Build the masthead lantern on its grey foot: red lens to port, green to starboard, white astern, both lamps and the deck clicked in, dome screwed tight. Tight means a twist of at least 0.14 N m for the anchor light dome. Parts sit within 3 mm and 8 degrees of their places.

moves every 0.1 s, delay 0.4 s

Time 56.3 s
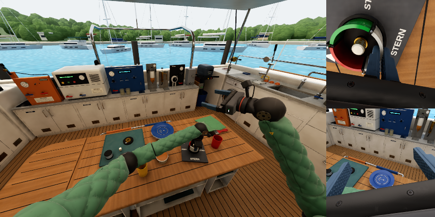C532 R558562371438516577572474564110e652647272 L564685386500600500494500400005e450644334

hold
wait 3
L499498499
hold
hold
L498492499
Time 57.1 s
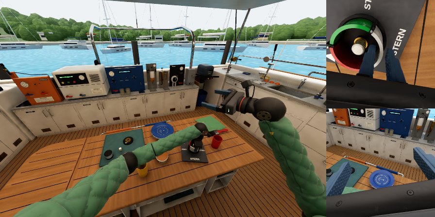C532 R558562370438516577572474564110e652647272 L564685386499600500494500400019e450644333

L497484499
L490475501e496490508
L479471504500500500540
L462477509500499500540
L448488512500498500540
L438497514500498500540e454500499
L436500515500498500522e452498498
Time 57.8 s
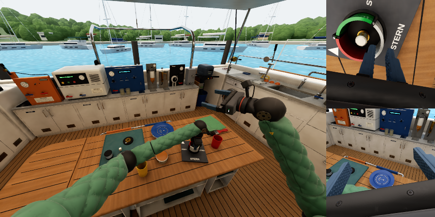C532 R558562370438516577572475564110e652647272 L561678386499600500495500400019e448643335

L434500516500498500500e452497496
L433501516500498500500e453498493
L434500515500498500500e454496493
L433501516500498500500e455495492
L434501516500498500500e457494491
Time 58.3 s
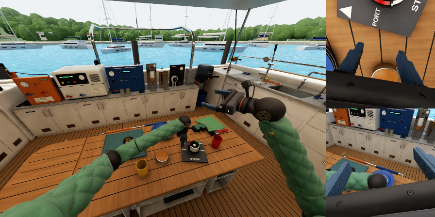C532 R558562370438516577572474564110e652647272 L534674394500600500498500400059e427642335

L435501515500498500500e460493490
L434501516500498500500e461492489
L435501515500498500500e464491489
L435500515500498500500e465490489
L434500515500498500500e466490489
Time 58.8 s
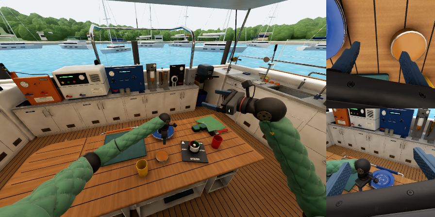C532 R559562370438516577572474564110e653647272 L500675402500600500501500400071e401640330

L435500515500498500500e469490489
L433501516500498500500e470489489
L433501516500498500500e473488489
L434501516500498500500e475488490
L437500515500498500500e478488491
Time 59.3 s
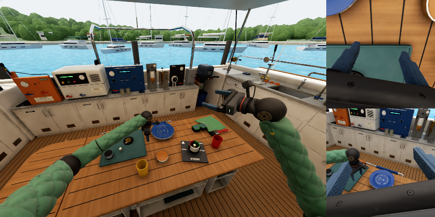C532 R559562370438516577572474564110e653647271 L468676411500600500505500400071e380635323

L438501514500498500500e481490492
L449505512500498500500e488493494
L463511508e494497497
L479515504
L491514501
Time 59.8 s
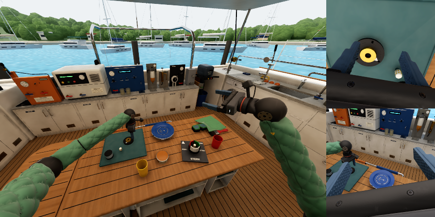C532 R559562370438516577572474564110e654647271 L434677420500600500508500400071e364629316

L498508500
L500502499
hold
hold
hold
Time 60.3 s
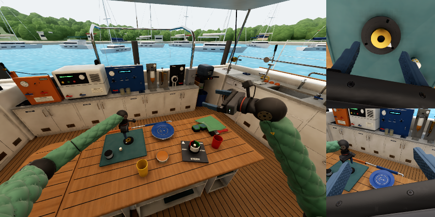C532 R559562370438516577572474564110e654647271 L421684423500600499509499400071e359628313

hold
hold
L501498499
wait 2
L500499499
hold
L500501499
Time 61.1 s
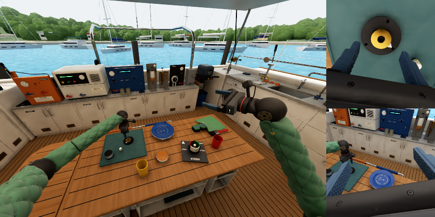C532 R559562370438516577572474564110e654647271 L421684423500600500509500400071e359628313

L500505499501499500500
L500513499
L500522499
L500526499
L500524498
L500519498
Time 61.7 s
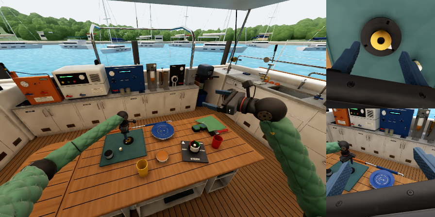C532 R559562370438516577572474564110e654647271 L421686423500600500510500401071e359629312

L499513499
L500506499
L500501499
hold
L499499500500500500460
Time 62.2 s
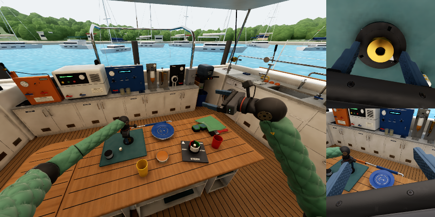C532 R559562370438516577572474564110e654647271 L421698423500600500510500401071e362633311

L499499500500500500460
L500499499500500500460
L500499499500500500460
L500499499500500500490
L499499499500500500490
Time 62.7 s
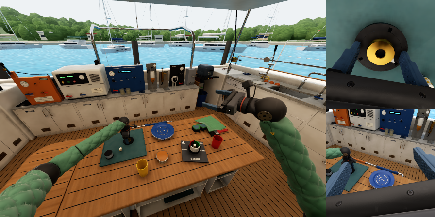C532 R559562370438516577572474564110e654647271 L421699423500600500510500401058e362634311

L500499499500500500490
hold
L500499499
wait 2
L500493499
L501485499e501494506
L505472498500503500500e499489508
L511463497500507500500
L525464494500514500500
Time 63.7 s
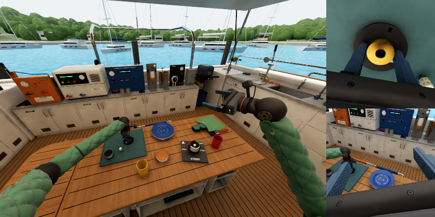C532 R559562370438516577572474564110e654647271 L421699423500600500510500401047e363634311

L539471492500521500500
L551482490500528500500
L558489488500532500500e523498522
L563491487500534500500e527498524
L564490487500535500500e530498525
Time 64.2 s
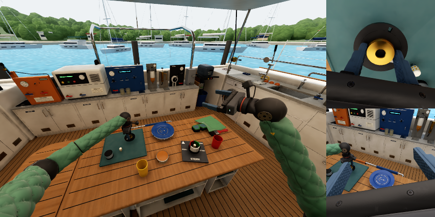C532 R559562370438516577572474564110e654647271 L429685422500600501496501400047e361629313

L562491487499535500500e533499525
L562491487499534500500e534498525
L563491487500535500500e536497525
L563491487500535500500e538496525
L562491487500535499500e540495524
